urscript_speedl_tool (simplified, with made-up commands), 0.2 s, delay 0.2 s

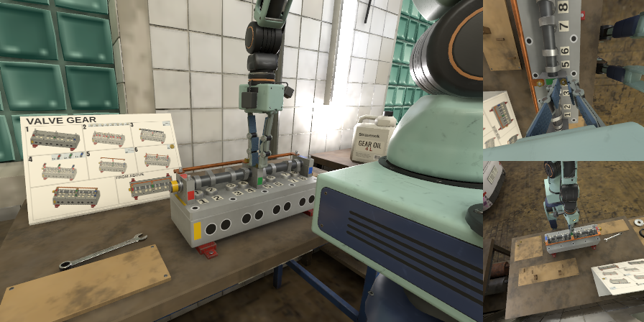R 47 160 605, 0 100 0, 70 0 -71, 19. Base. Camera 1159, 1 27 96, 100 -2 0

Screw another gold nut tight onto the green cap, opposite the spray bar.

speedl(in_tool([0.000, 0.000, 0.000, 0.00, 0.01, -2.17]), a=5)
rq_move(221)
set_base([0.000, 0.000, 0.00])
